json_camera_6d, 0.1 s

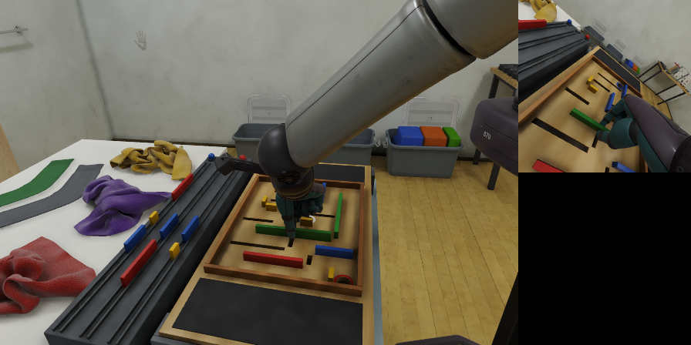R 62 105 662, 5 89 46, 27 -45 85, 0, tips 14 37 125, 16 59 127, 7 44 68, -10 41 60, -21 41 55. Base. Camera 481, -6 -89 -45
{"arm": {"position": [0.062, 0.105, 0.662], "rotation": [-0.961, -0.084, 0.263, 0.272, -0.450, 0.851], "gripper": 0.000, "thumb": [0.014, 0.037, 0.125], "index": [0.016, 0.059, 0.127], "middle": [0.007, 0.044, 0.068], "ring": [-0.010, 0.041, 0.060], "little": [-0.021, 0.041, 0.055]}, "base": [0.000, 0.000, 0.000]}

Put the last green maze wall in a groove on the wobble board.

{"arm": {"position": [0.061, 0.095, 0.657], "rotation": [-0.962, -0.081, 0.259, 0.267, -0.451, 0.851], "gripper": 0.014, "thumb": [0.015, 0.026, 0.124], "index": [0.015, 0.068, 0.126], "middle": [0.007, 0.044, 0.070], "ring": [-0.010, 0.041, 0.062], "little": [-0.021, 0.040, 0.056]}, "base": [0.000, 0.000, 0.000]}
